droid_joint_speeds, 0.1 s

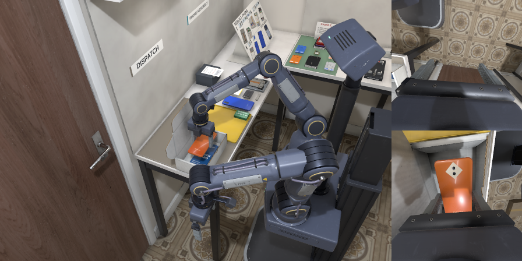R joints -27 44 7 78 -23 71 -43, 490 11 101, -1 0 -100, -100 9 1, 74. L joints 24 -7 -1 100 -19 78 -23, 305 422 195, 0 0 -100, 0 100 0, 110. Torso joints 412. Base. Camera 60 906 1137, 33 -64 -70, -92 -39 -7

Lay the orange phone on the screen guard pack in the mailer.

[0.00, 0.00, 0.00, 0.00, 0.00, 0.00, 0.00, 0.38, 0.00, 0.00, 0.00, 0.00, 0.00, 0.00, 0.00, 0.00, 0.000, 0.000, 0.000, 0.00]
